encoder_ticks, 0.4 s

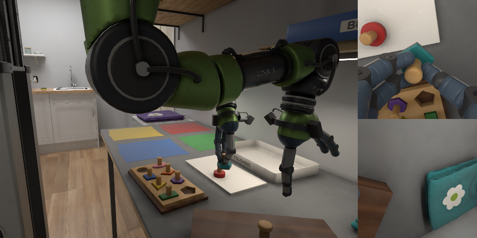R joints 0 -4 105 0 -112 0, 482 -222 947, 48 0 -88, 88 0 48, 126, tips 0 -75 146, 12 74 147, -12 74 147. L joints -24 2 90 39 -86 97, 422 -5 903, 1 1 -100, -28 -96 -2, 3, tips 0 11 145, 12 -11 146, -12 -7 146. Torso joints 787. Base. Camera 26 -508 1147, 43 88 -20, 90 -43 1
2048,2003,3237,2048,775,2048,126,0,-75,146,12,74,147,-12,74,147,1773,2065,3076,2489,1067,3149,3,0,11,145,12,-11,146,-12,-7,146,787,0,0,2048

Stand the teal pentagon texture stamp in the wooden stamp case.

2048,2004,3236,2048,775,2048,126,0,-75,146,12,74,147,-12,74,147,1673,1907,3240,2415,1218,3375,0,0,2,141,12,-2,143,-12,-1,144,787,0,0,2048
